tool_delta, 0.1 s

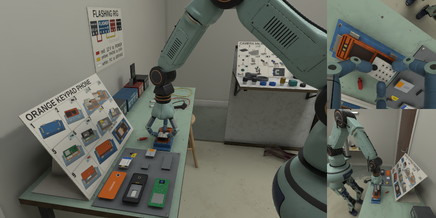R -5 457 754, 0 100 0, -17 0 -98, 40, tips 0 -26 132, 25 14 133, -25 14 133. Base. Camera 496, 0 41 91, 100 1 0

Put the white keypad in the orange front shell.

R500501508500501500485t500500500i497499499m503499499 B500500500
